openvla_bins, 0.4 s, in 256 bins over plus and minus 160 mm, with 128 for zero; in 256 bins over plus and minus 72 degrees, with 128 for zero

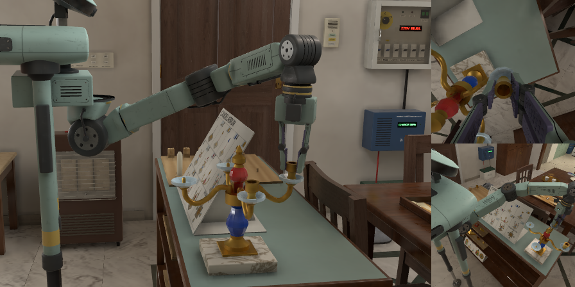R 170 42 1202, -4 98 20, 96 9 -26, 24. Base. Camera 515, 2 -98 -21

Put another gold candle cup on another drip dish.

128 132 129 128 128 128 31 128 128 128
